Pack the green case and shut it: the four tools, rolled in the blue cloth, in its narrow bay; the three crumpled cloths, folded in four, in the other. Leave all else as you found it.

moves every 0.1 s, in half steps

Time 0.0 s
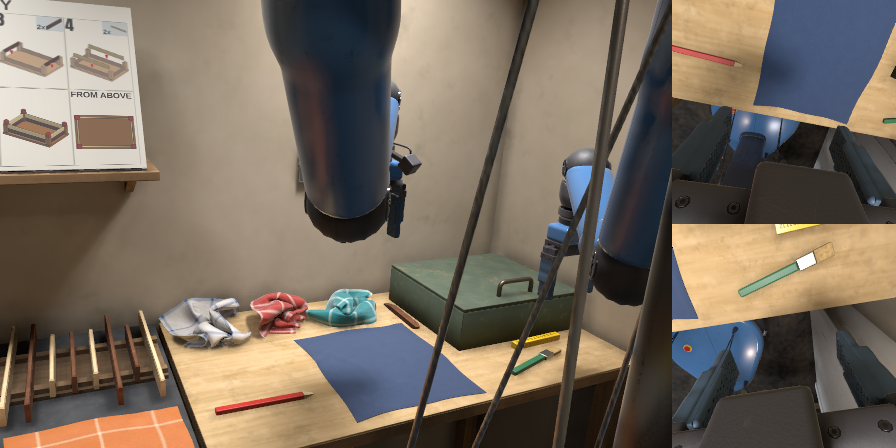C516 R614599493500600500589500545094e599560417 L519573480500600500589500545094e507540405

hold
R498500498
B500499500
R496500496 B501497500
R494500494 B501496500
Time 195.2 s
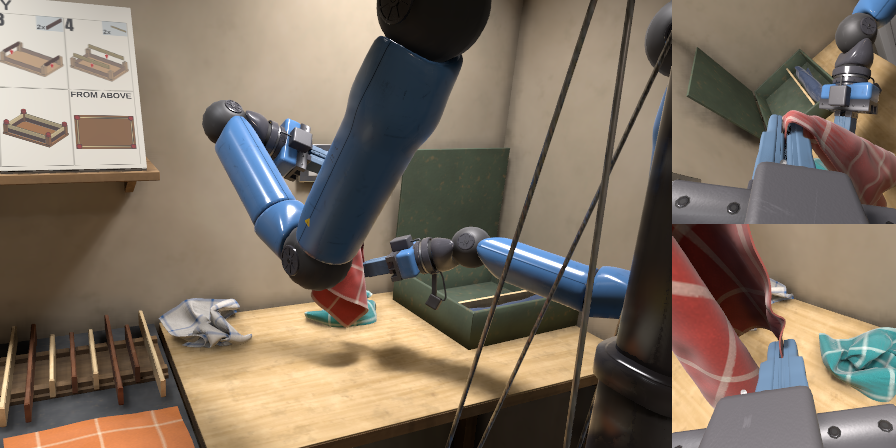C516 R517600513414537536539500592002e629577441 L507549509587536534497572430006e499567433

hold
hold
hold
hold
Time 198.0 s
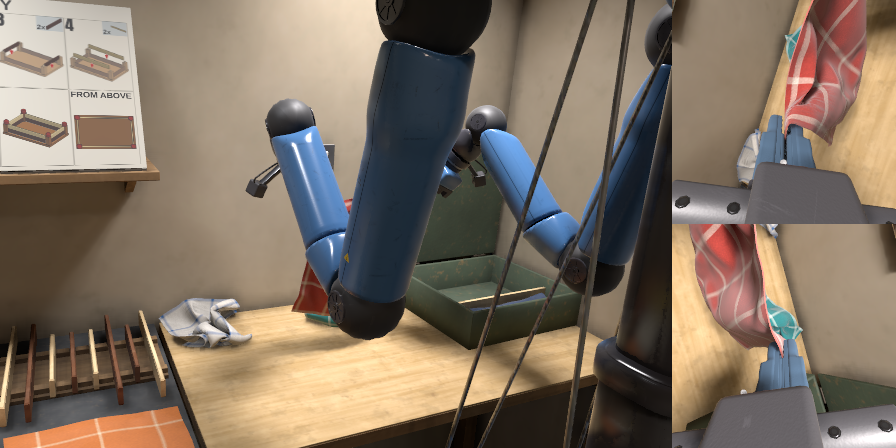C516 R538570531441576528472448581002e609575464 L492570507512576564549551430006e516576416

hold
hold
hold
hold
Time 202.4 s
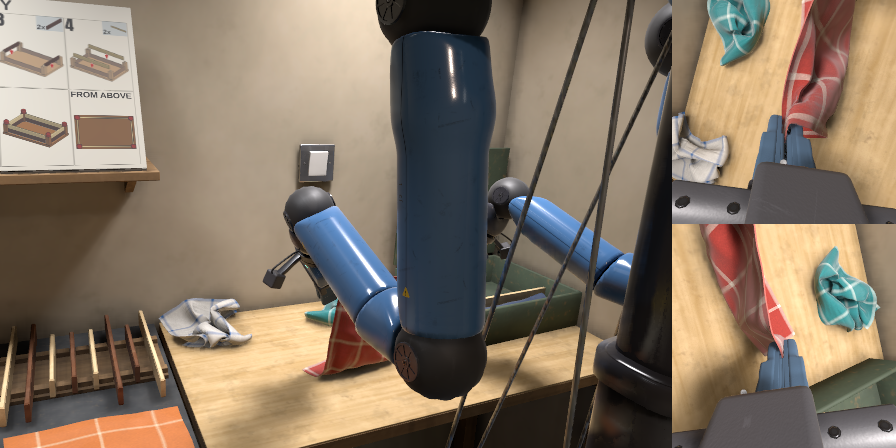C516 R551604508446581521467456584002e631577436 L503604483514581556549543425006e534576385

R519538464497498497500 L519538464496502500500
R518538466497500497500 L518538466496500499500
R518538466497500497500 L516538465496500499500
R519538464497500497500 L517538464496500499500
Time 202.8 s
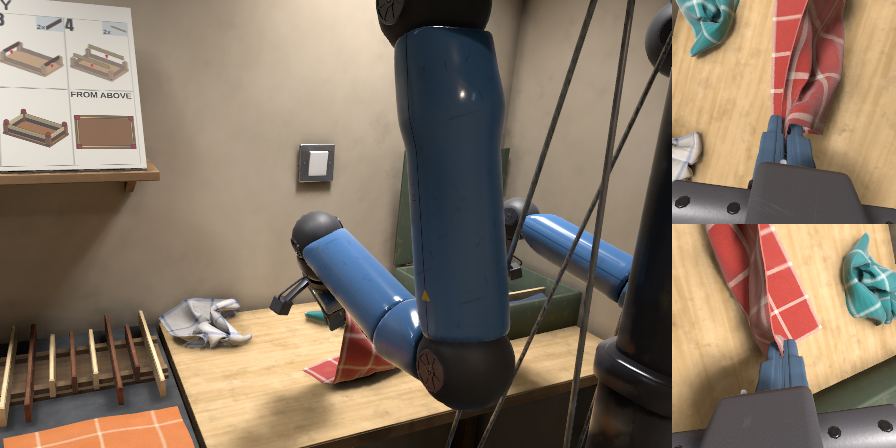C516 R555613500448583519466459585002e637575429 L507613475515583554549541423006e539574377

R519538464497498497500 L519538464496500499500
R519538464497498497500 L519538464496500500500
R518540466494500498500 L518540466494502500500
R518540466494500498500 L518540466494502498500
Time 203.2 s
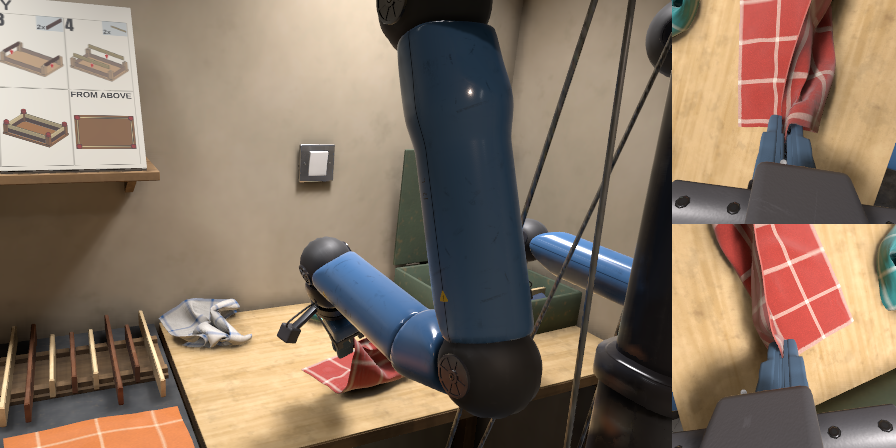C516 R560622492449585516465462586002e643572424 L511622468516585550549538421006e543571370

R517538464495498496500 L518538466494500498500
R517536464497498497500 L519538464494500500500
R518534466497500497500 L519534464496502500500
R519532464495500496500 L519532464496502499500
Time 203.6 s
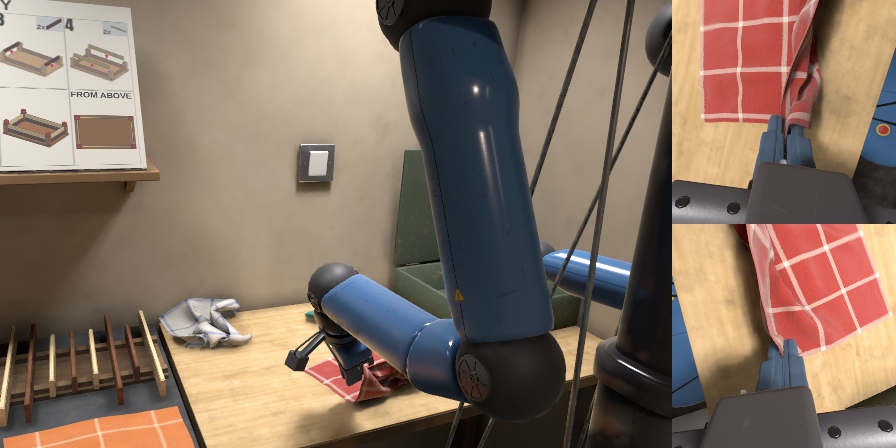C516 R563630484452587514463466586002e648570421 L516630460517587547548534419006e546569365

R519530464494498498500 L517528464494500498500
R519528464496498499500 L517526464494500498500
R516520472496500499500 L514522471
R513514479 L511514478498500499500
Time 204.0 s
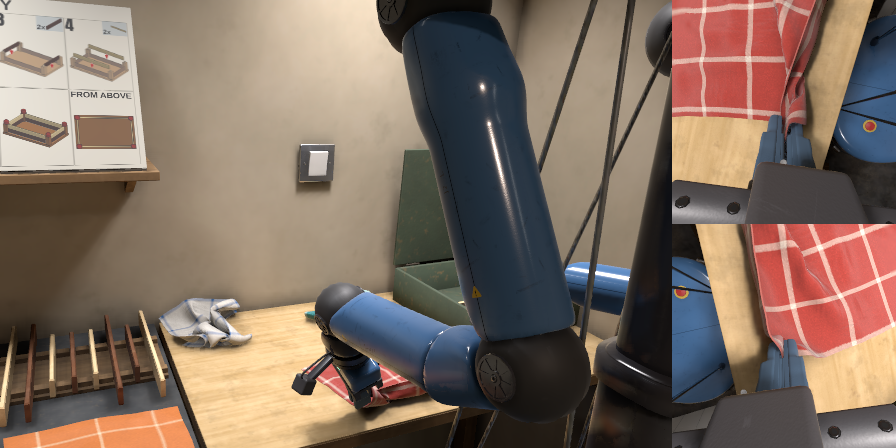C516 R567635477453587511462469587002e653567420 L519635453518588545549531418006e549566361

R509510484498498499500 L509510484498500499500
R506508485 L508508486
R504506491 L505504493498500499500
L501502498
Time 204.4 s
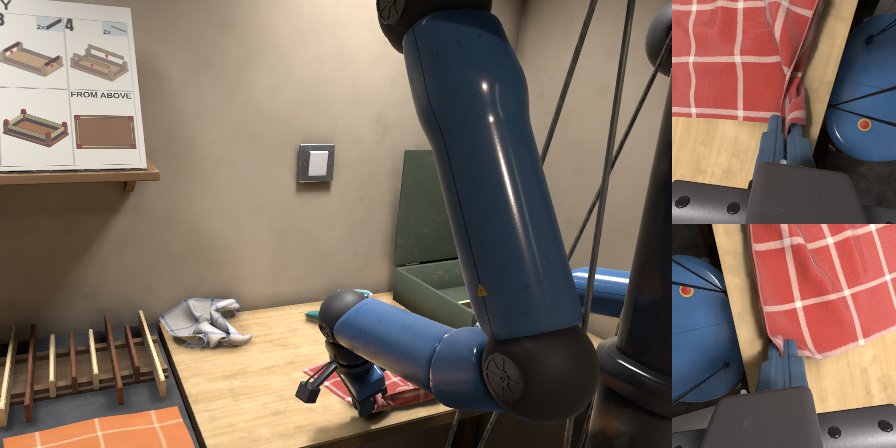C516 R568637475453588510462470587002e655566419 L520637450519588544549530418006e550565359

hold
hold
R500490504498498499500 L504492501501500498500
R503482508498496499500 L507482503499498497500
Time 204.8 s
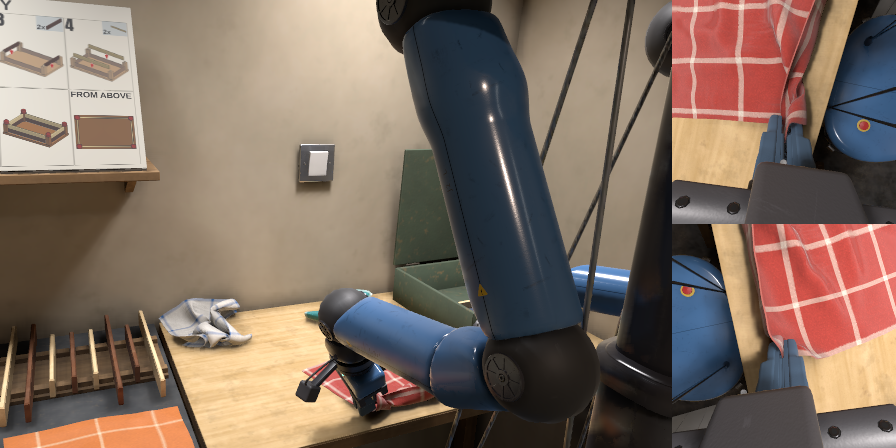C516 R569636475453588509461470587002e655566419 L521636450519588544549530418006e550565359

R504476512497494501500 L509474504499496497500
R504468517496492500500 L511468504498494495500
R502464522494490500500 L512464509498492495500
R498462527492490499500 L508462512496494494500
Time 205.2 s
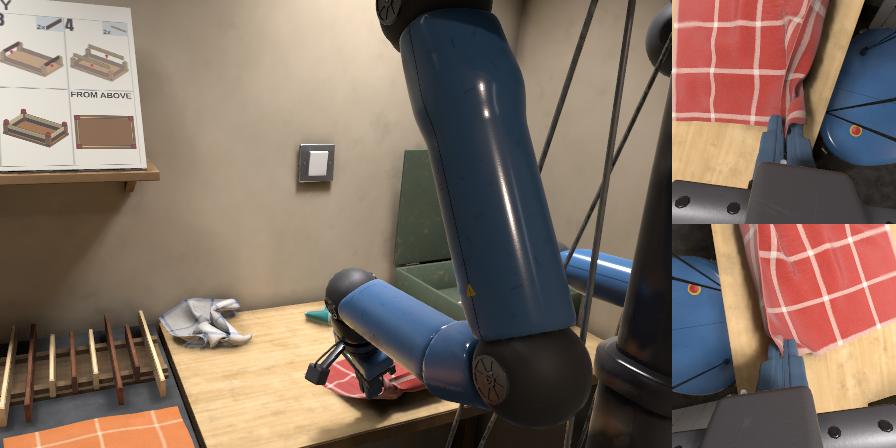C516 R569629480452588503455473585002e648568416 L523628452520588543554527420006e547564356

R491462529493490497500 L503464514494494493500
R486464529493488495500 L497464518494492493500
R480466533491488494500 L489464522493492495500
R474466537491490494500 L482466523491494494500
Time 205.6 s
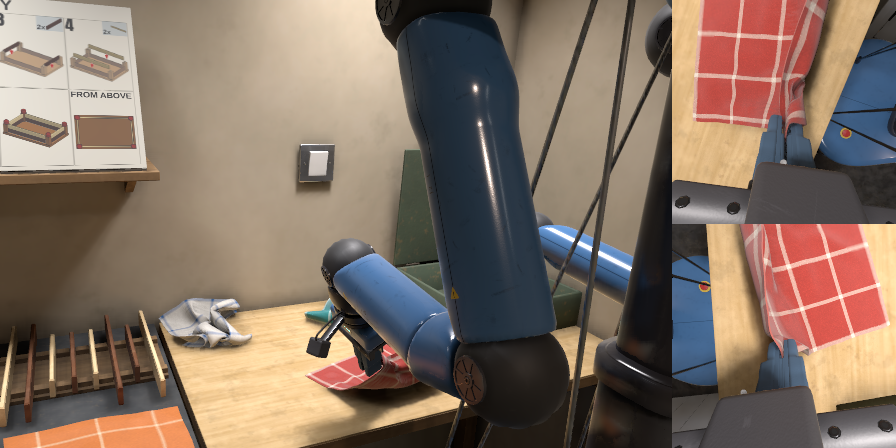C516 R566620487455589494447480583002e638573423 L522620456521589540559520422006e544567359

R469472539491490494500 L478472528491496494500
R469480539490492494500 L476480533492496493500
R469490539490494492500 L473492536490500492500
R471500540490496492500 L473500536488502493500
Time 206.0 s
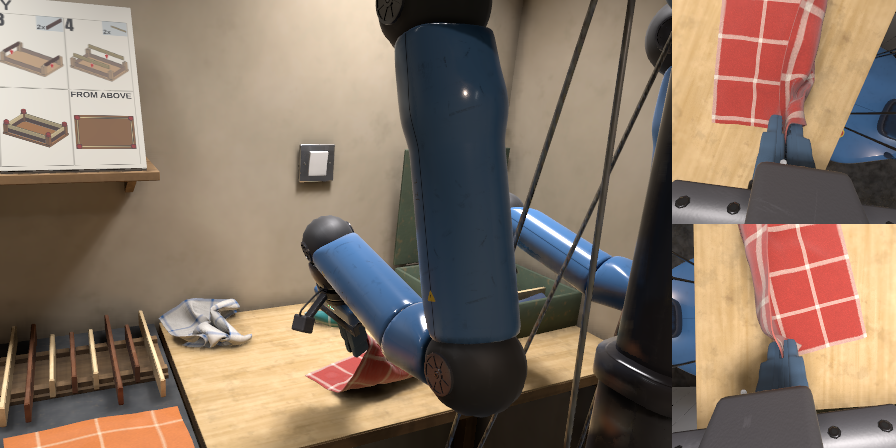C516 R559617495461591485442489581002e628577438 L516617463526591533561511422006e540573372

R472504538488496491500 L472504538488502493500
R472506538488498491500 L472506538488504491500
R473508536488498491500 L473508536487504490500
R473510535488496491500 L473510535487502490500
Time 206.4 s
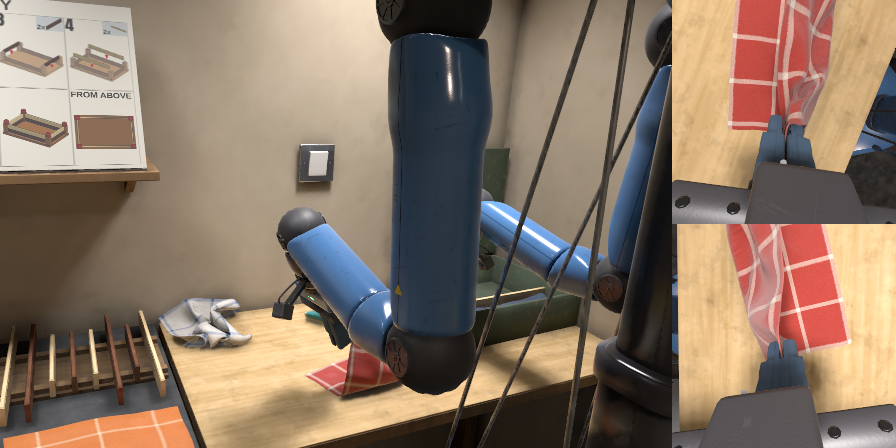C516 R552619504468591475440500580002e618578452 L510619472533591524560499420006e532577388

R474518533488496491500 L474518533488502491500
R475526531488498491500 L475526531490504492500
R478532528488498491500 L477532530490504492500
R481534527490496492500 L480534529488502493500
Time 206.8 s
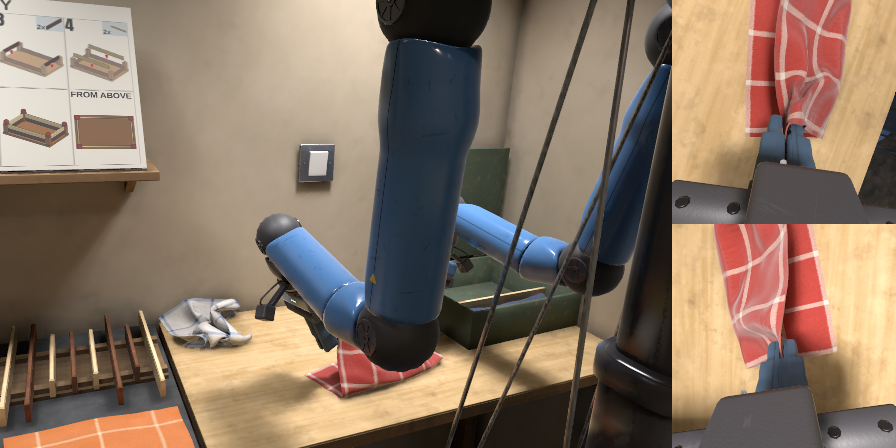C516 R547625511475591466438512578002e609575464 L504625479540590515557488419006e524578401

R481534525490496492500 L481534525490502494500
R484532524490498492500 L483532521491502494500
R486528520491498494500 L486528518491502494500
R490524515493498495500 L490526515493502495500
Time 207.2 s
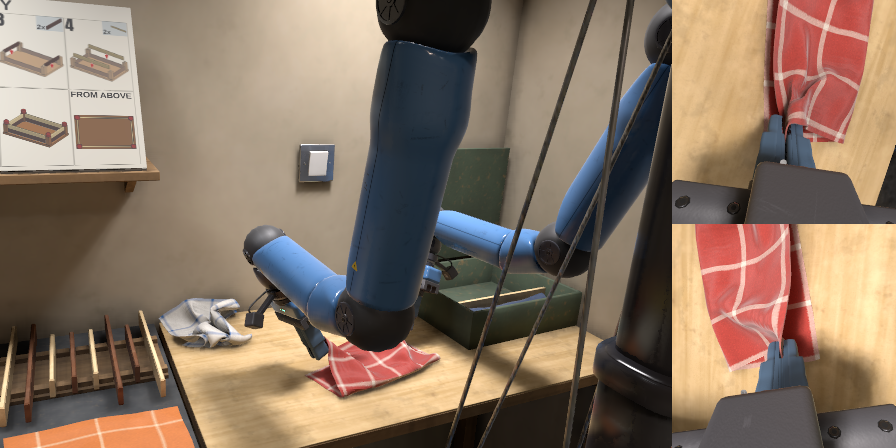C516 R543632515480589459437521575002e602572474 L501632483545589508555479419006e518577410

R494520510495500496500 L491520512495502496500
R495514507497500497500 L493514506497500497500
R497506503 L497506503498500499500
hold
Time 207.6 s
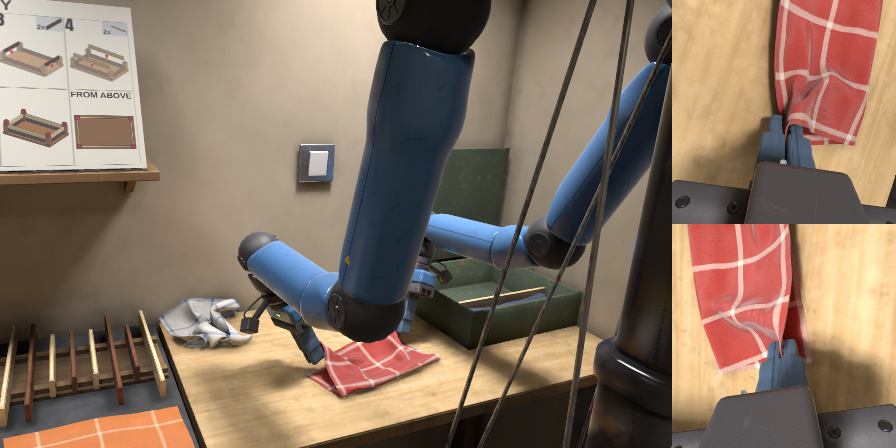C516 R542635517482588457437524574002e599569478 L500635485546589505554477419006e515576414

hold
R500498500503498499500 L504494495502498501500
R500496500506498496500 L507488492506496502500
R501494498507498494500 L511482489507494505500
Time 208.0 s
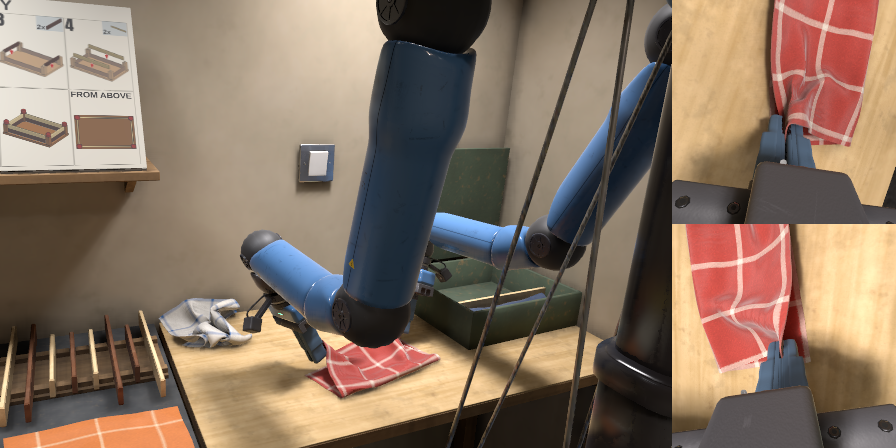C516 R542634517484590459437523574002e599570478 L501633484545589509556480420006e517576412

R501494498507498494500 L513478488508494507500
R501494498507498494500 L517480485508492507500
R501496498509496493500 L517484485509492506500
R501496498510496491500 L515490484509492506500
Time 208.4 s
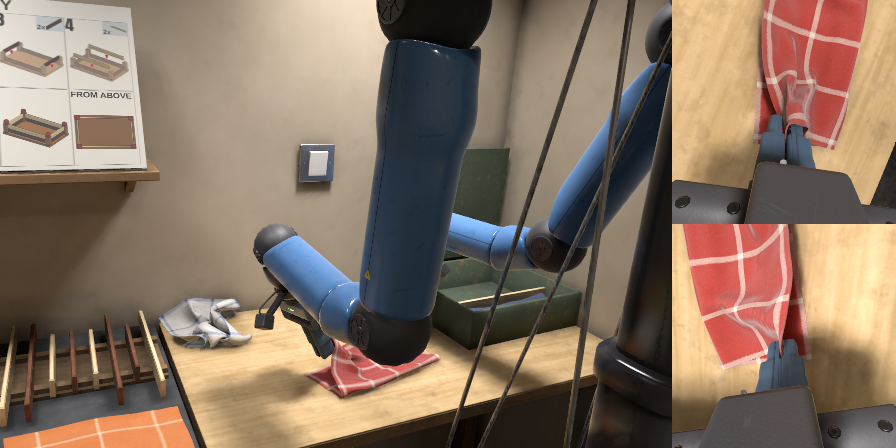C516 R543633517490593465437521574002e599570476 L504629481539591517562488422006e522578404

R501496498511496489500 L516494483508492507500
R501498498510494491500 L519496480508494507500
R501500498508494490500 L522498478509494506500
R501502498508496490500 L519500480509494506500
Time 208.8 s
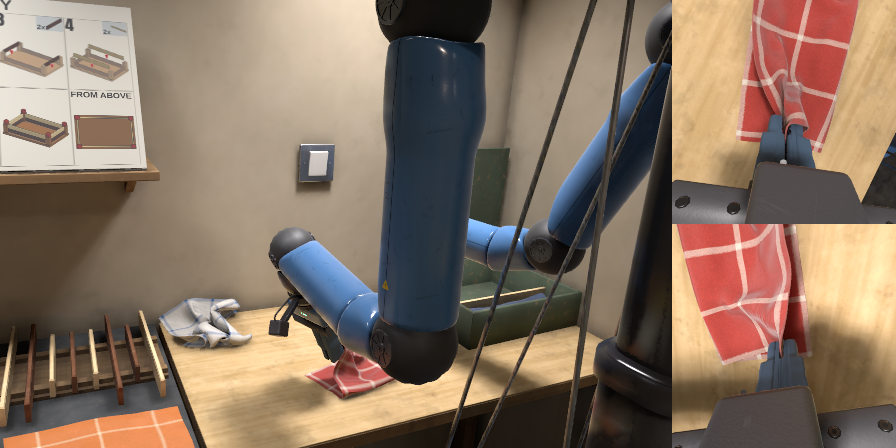C516 R543633516498596472435521573002e597570474 L508629476533591524566496425006e528578394

R502504501507496492500 L516502483506494507500
R502506501505496493500 L506504491498498499500
R499506502505496493500 L497508503492502493500
R499510504504498495500 L489514511487504488500
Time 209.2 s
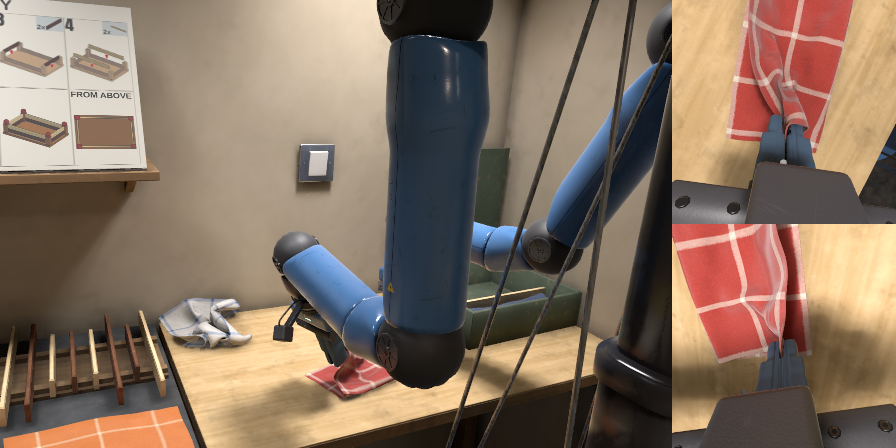C516 R543635516504597476434521573002e596570474 L509630475534591523567493426006e529577392

R496514505501500496500 L483518515486506488500
R496514505501500496500 L481520516487506488500
R499510504 L483520515487506488500
R499508502499500497500 L485520511487506488500
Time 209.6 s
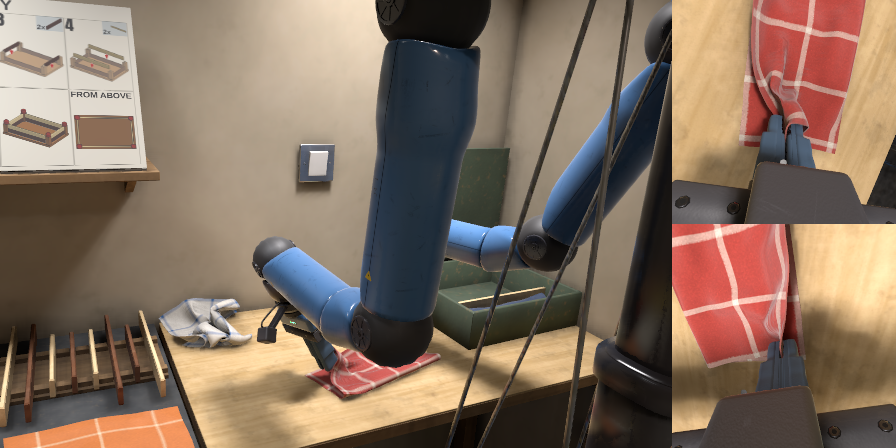C516 R542638517506597477435522573002e594569475 L505635479544589511562479424006e523578403

R499506502 L486518509487506488500
R497506501498500499500 L489516506490504492500
R500506500496500499500 L493512506493504495500
R500502500 L497506503497502497500
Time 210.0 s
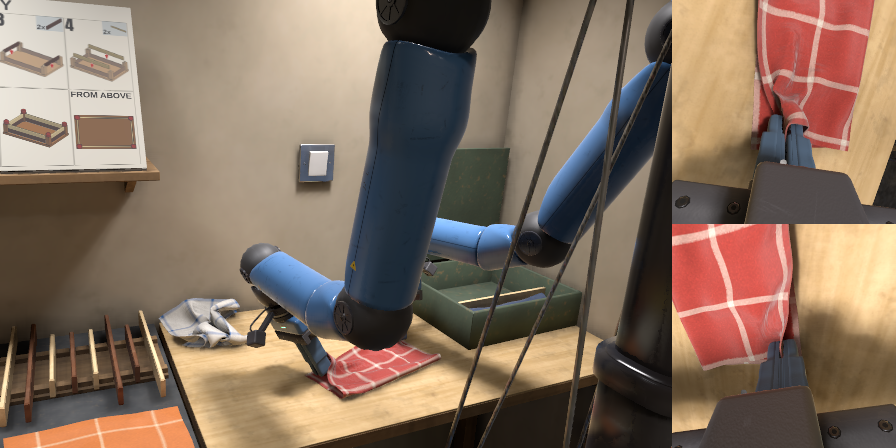C516 R542639518508596475435524572002e593568476 L503638480550587504558471424006e517577411

R500500500
hold
hold
R500498500500500500520 L500500500500500500516
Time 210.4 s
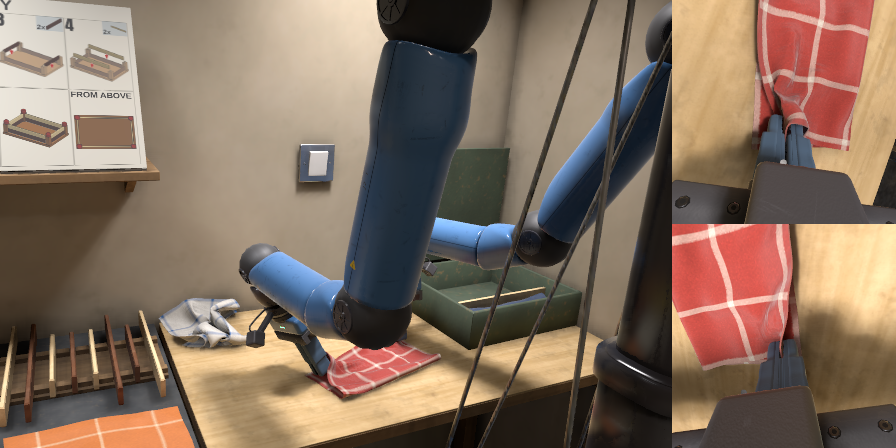C516 R542639518508596475435524572002e593568477 L503638480550587504558470424006e517577411

R500500500 L500500500
hold
hold
hold
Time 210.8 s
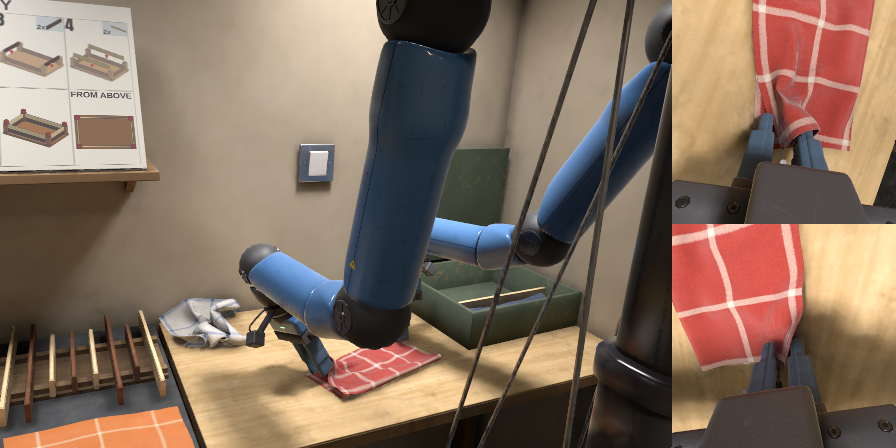C516 R542639518508596475435524572020e593568477 L503638480550587504558470424022e517577411

hold
R500496500 L500498500
R499488504 L494490500
R498478506 L488478497
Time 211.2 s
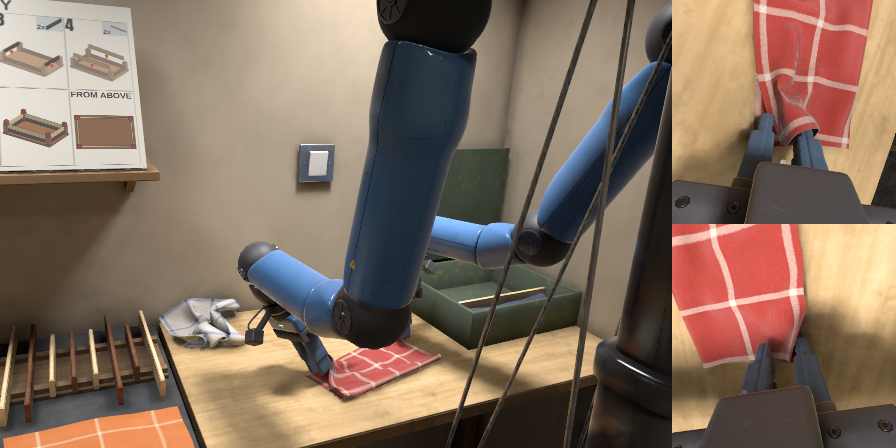C516 R542637518508596475435524572022e593568477 L502636480550587504558470424022e517576412

R497468507 L486470499
R499464508501500498503 L483470500
R503474503503506499500 L490480498497492501500
R506484496504516500507 L499490497494484504503
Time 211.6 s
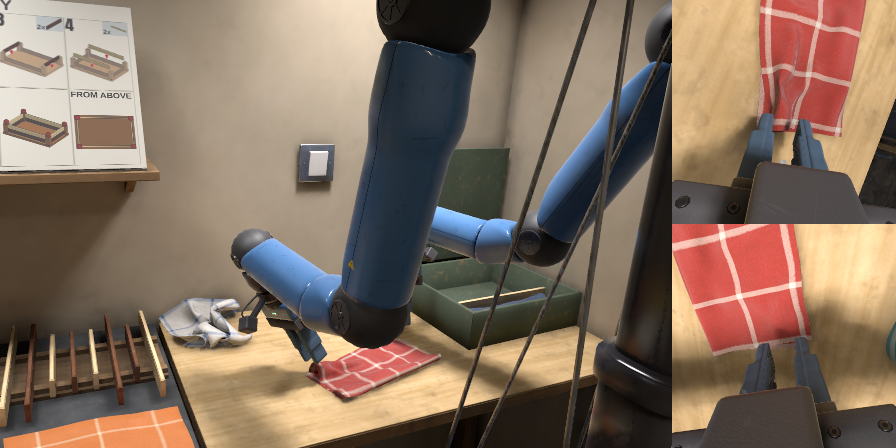C516 R542631519507597476438523575027e593568477 L499631480549587505561470427022e516576412

R512486492506524500500 L504494495493478506500
R514482491506528500504 L506492496493472508504
R517482490507530499500 L506492496490468509500
R517482490509532499504 L506492496490468509500
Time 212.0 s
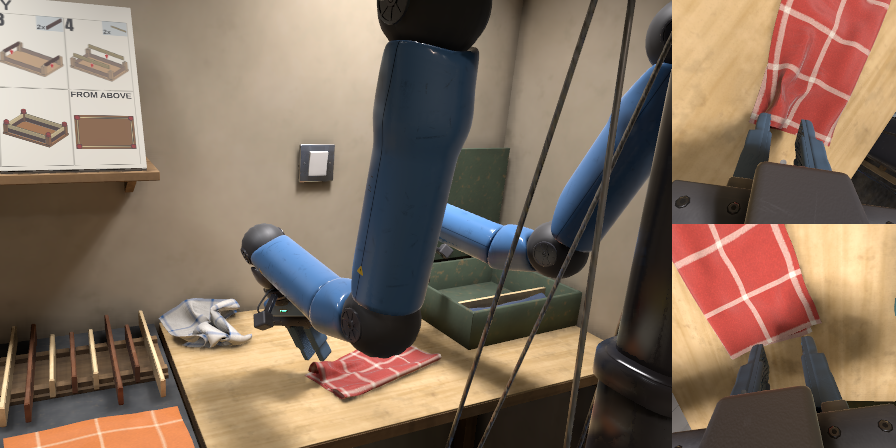C516 R545627517503598481456519588037e598571472 L500630479542590509577470444026e520577407

R514482491509532499500 L504492495491468507500
R514482491509532499504 L504494495491468507503
R516482491507530499500 L504494495493468508500
R517482490507530499504 L505492493493468508500
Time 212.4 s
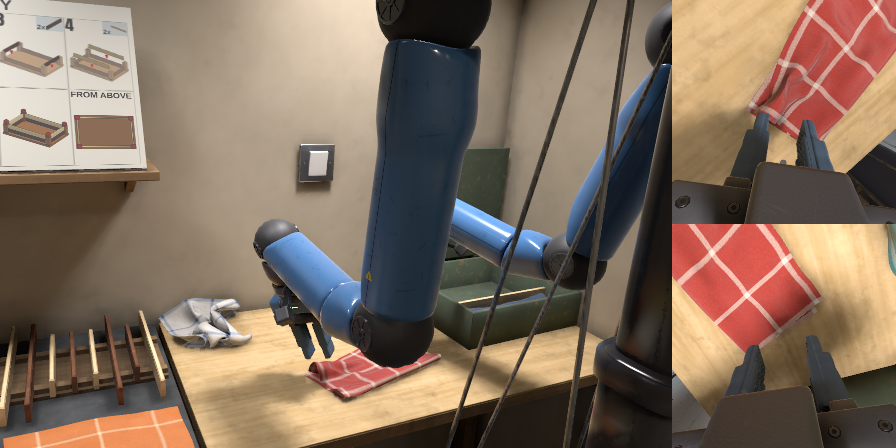C516 R548623515499599487479513597045e603574466 L501628478534593513590472468029e523578403

R516480491509532499500 L504492495491470507500
R516480491509532499504 L504492495490470509503
R516482491507530499500 L504492495490468509500
R516482491507530499505 L503494493491468507500
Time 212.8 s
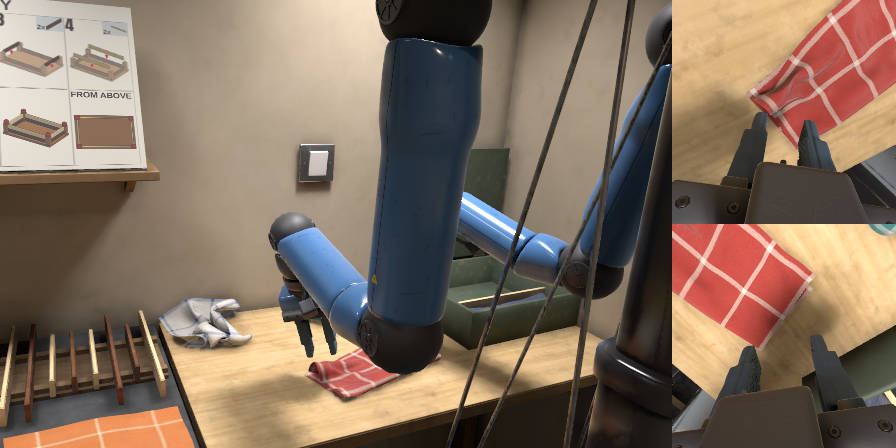C516 R552619513497600494504506600054e608576462 L502626477524596512597476493032e525578399

R517482490509532499500 L503494493491468507500
R515482489508532501504 L505492493491468507503
R516482491508530501500 L505492493491470507500
R516482491507530499500 L503492493492470510500
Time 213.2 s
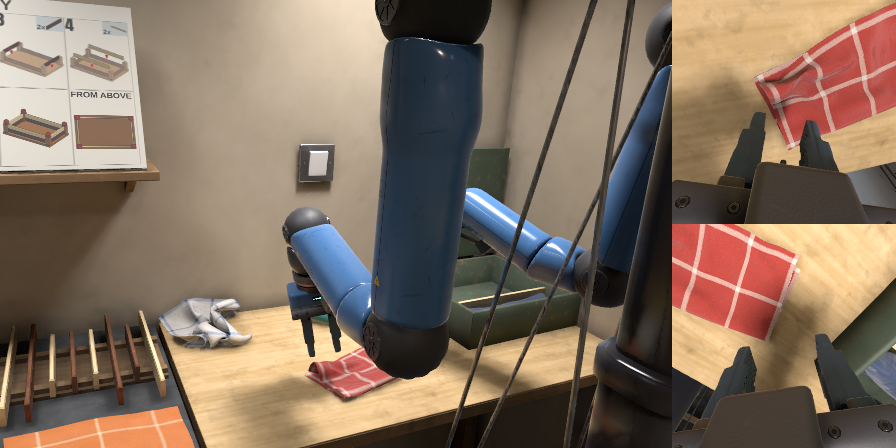C516 R556615511496600501528500596058e612577457 L503625475516598511597483518035e526578397

R514484493507524499500 L503492493492468510500
R510488496504518500500 L505492493491468507503
R505494498502510501500 L505492493491468507500
R503498499500502500503 L505492493491470507500
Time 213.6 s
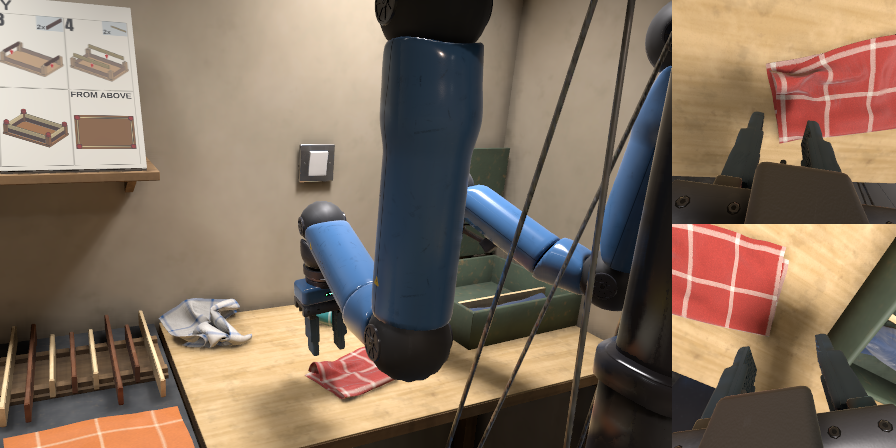C516 R558613510497600505539497592058e614577455 L504623473507600506590491543038e527578395

R500500500 L506492491491470507500
L503492493490470509500
L503492493493474508500
L504494495496480505503
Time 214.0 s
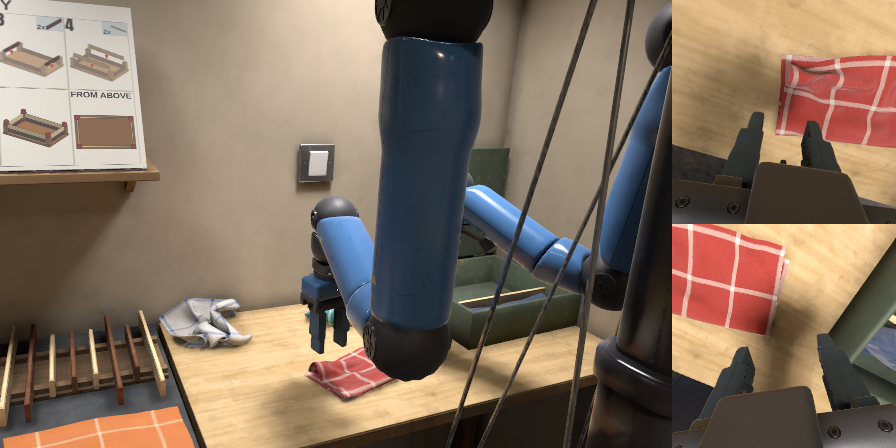C516 R558613510497600504538497592061e614577455 L505621472500600501579499561038e526578396

hold
L500498500498498499500
hold
hold
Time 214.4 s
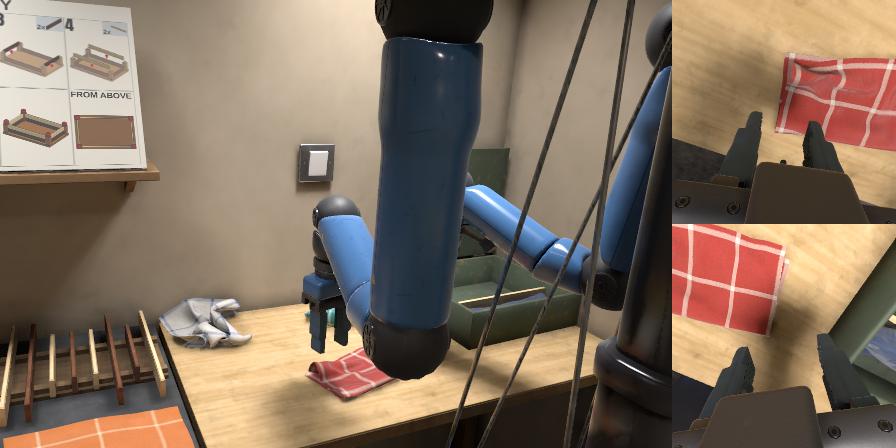C516 R558613510497600504538497592061e614577455 L505621472500600500578500563041e526578396

hold
hold
R512498503502504501497 L500524500500500500496
R524496505502510501495 L501548503500498500493
R536496508502512501500 L500556504
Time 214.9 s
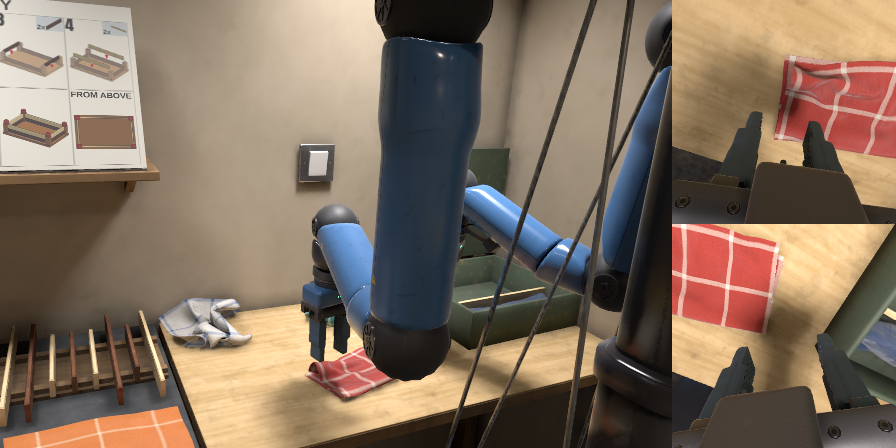C516 R560612511497600505542497591061e616577454 L505627472500600500577500564041e526578396

R544496509501514503500 L500552504502498501500
R548496510501516503500 L501540503
R548496510502516501494 L502528501
R548494510504516501500 L500524500500500500500
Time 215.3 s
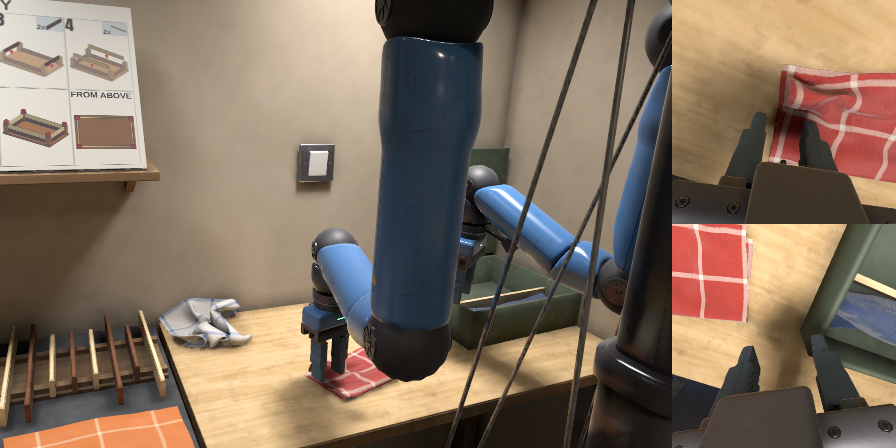C516 R570611513496600507552496585050e620578450 L505636473500600500577500564034e526578395

R548494510503518503497 L500522500
R547496512503518503500 L500518500
R547496512501516503500 L500514500
R548496510501516503500 L500508500
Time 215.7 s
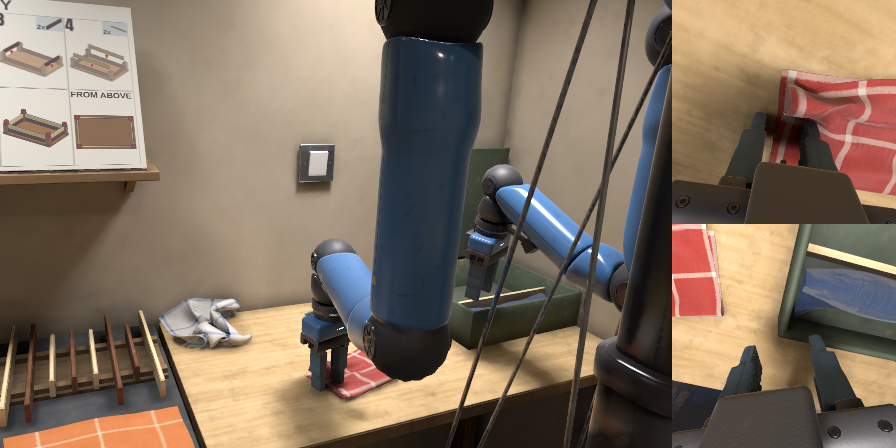C516 R581610516494599509563497578047e623578445 L505641473500600500577500564034e526578396

R548494510502516501495 L500504500500500500495
R548494510504516501500 L502502501
R546496510504516501500 L503502503500500500490
R538498509502512501500 L505502504
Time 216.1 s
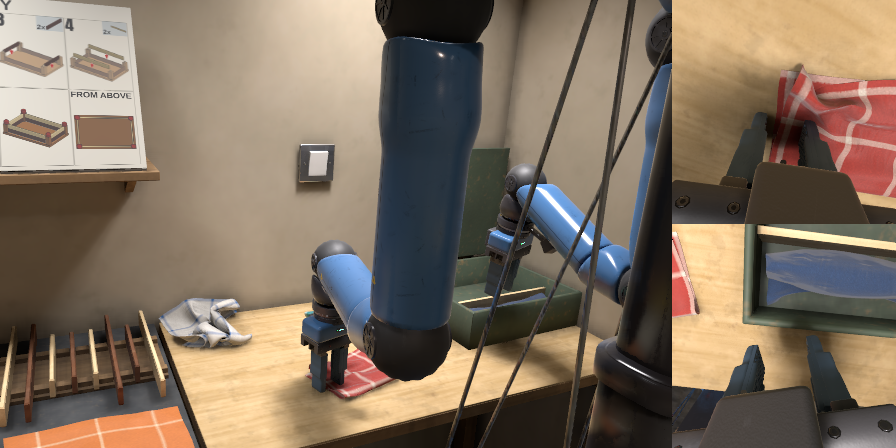C516 R592609518493599512572497569042e624578441 L505641473500600500577500564026e526578396

R527496509502510501500 L503502503500500500493
R513498505 L503502503
R504500501500502500497 L504502501500500500494
R500500500500500500497 L506502502
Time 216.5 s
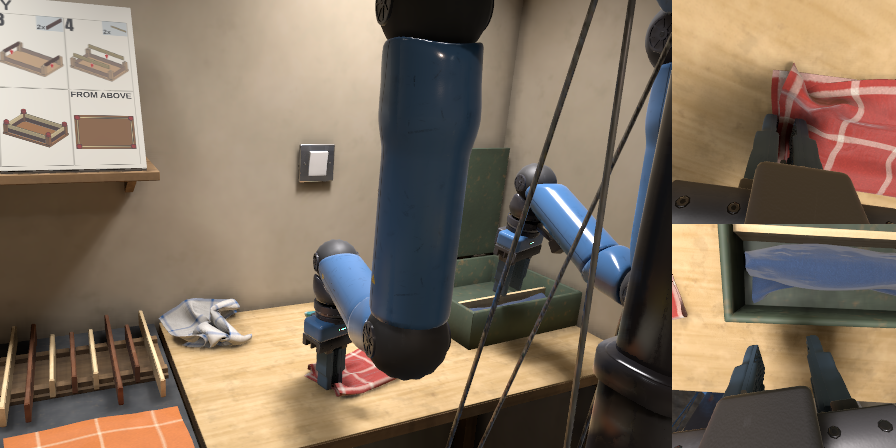C516 R595609519493599513576497565042e624577441 L506641474500600501576499564014e526578396

L506502502500500500493
L505500504
L507502505
hold
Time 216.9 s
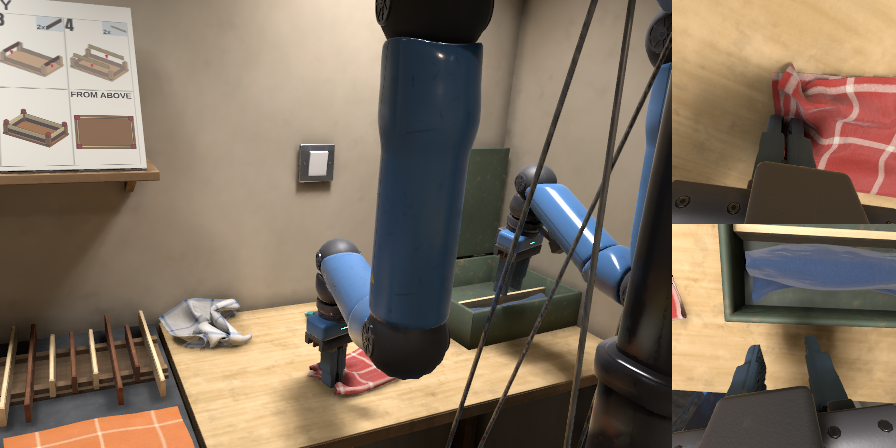C516 R595609519493599513575497566039e624577441 L507641475500600501576499565007e526578397

hold
hold
hold
L502502501
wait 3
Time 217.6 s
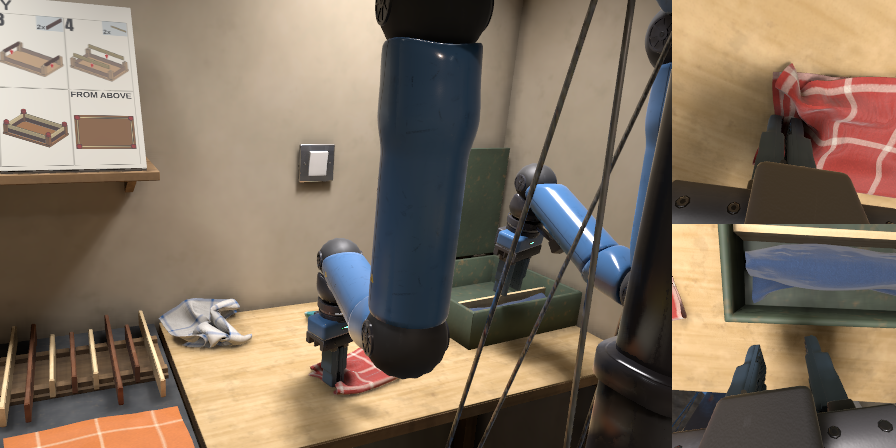C516 R595609519493599513575497566039e624577441 L507641475500600501576499565007e526578397

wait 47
L503496499
L504486500
L507474505498500499495
L512462509
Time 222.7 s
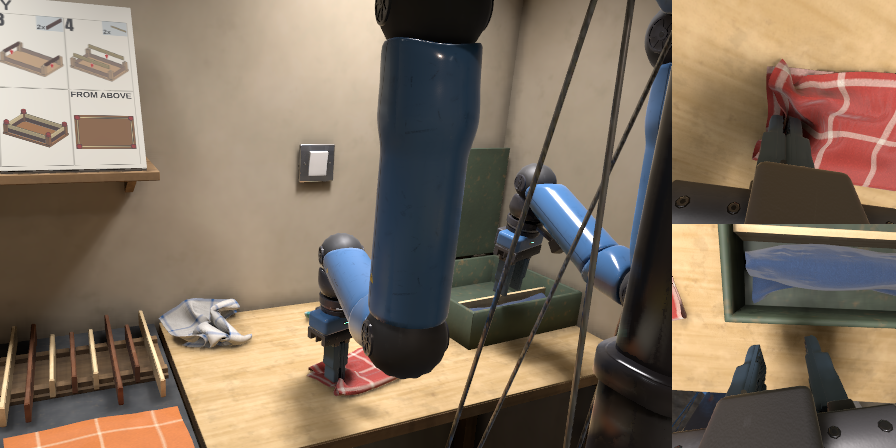C516 R595609519493599513575497566039e624577441 L508637475500600500576500565005e526578397

L519454516
L526452521499500502500
L532452528499500504500
L537456532496500505500
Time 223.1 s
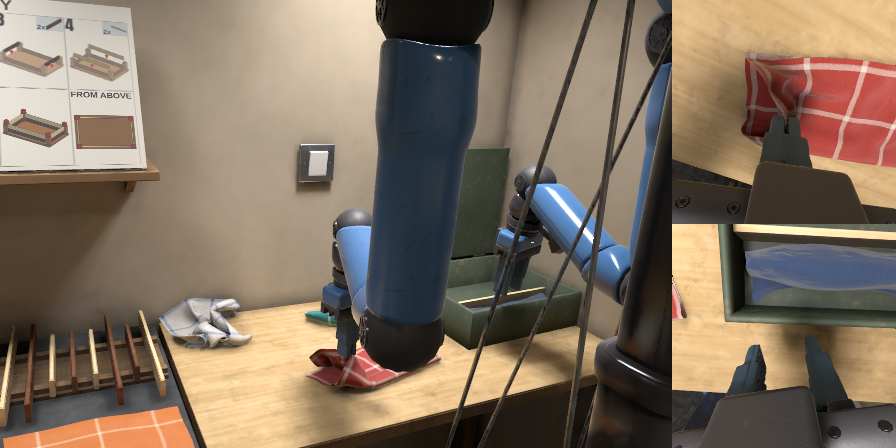C516 R595609519493599513575497566039e624577441 L514627480499600500576501565002e525578402

L543464537493500506500
L547472538493498506500
L550480542493498508500
L549490543492498510500
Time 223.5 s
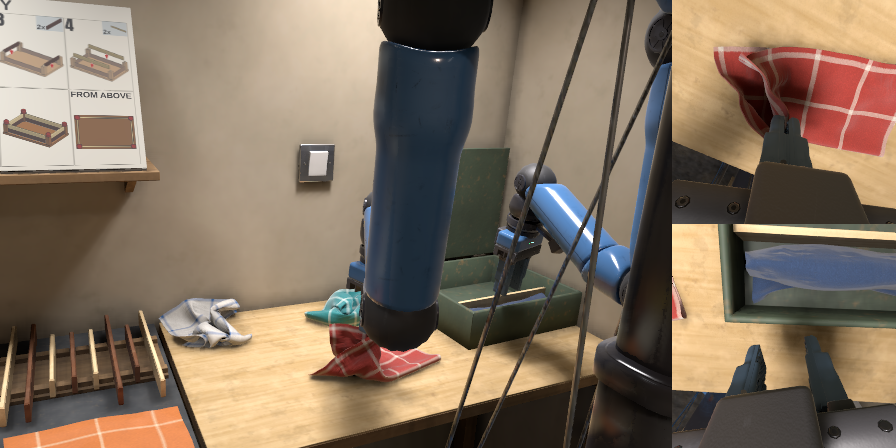C516 R595609519493599513575496566039e624577441 L524620489493600494576509565002e526577413

L549500543492498510500
L550512542492500510500
L549522539493500508500
L545528538493498506500
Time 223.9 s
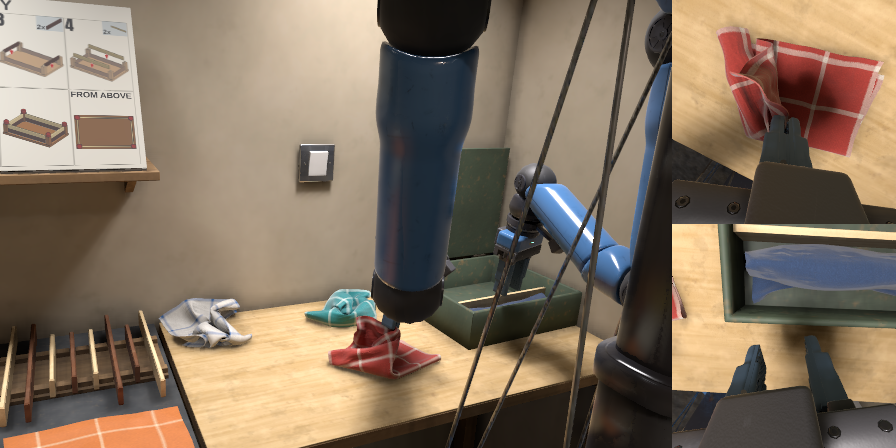C516 R595609519493599513575496566039e624577441 L535623498486598488574519565002e530573427

L540534533495498507500
L536536529496500505500
L527538524497500503500
L520534519499498504500
